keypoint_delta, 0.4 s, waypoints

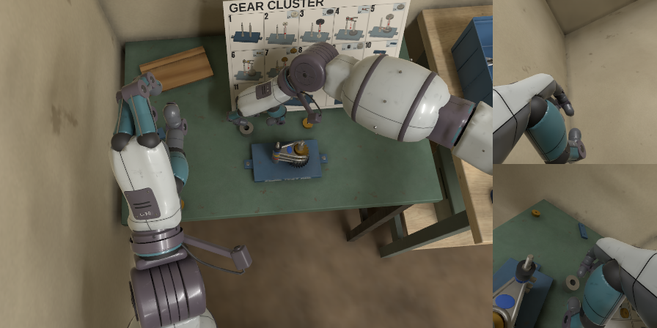R 19 950 437, 0 100 0, -100 0 0, 26, tips 24 26 134, 25 90 135, 8 54 93. L -111 463 254, 2 15 99, 28 95 -15, 14, tips 24 -34 133, 26 -83 135, 9 -54 93. Camera 1849, -1 95 33, 100 1 0

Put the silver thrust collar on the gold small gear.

R476526502504500499495500499t500500500i500500500m500500500 L500500500499496500501504499t500500500i500501500m500500500
